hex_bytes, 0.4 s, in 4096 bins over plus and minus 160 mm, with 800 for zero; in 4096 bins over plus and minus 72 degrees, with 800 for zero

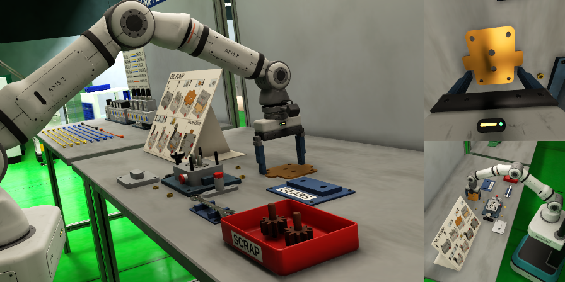R 139 287 1196, 0 100 0, -91 0 -42, 104. Camera 301, -2 17 99, 99 13 0

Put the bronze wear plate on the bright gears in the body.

8007FE8077FF8007F16B9
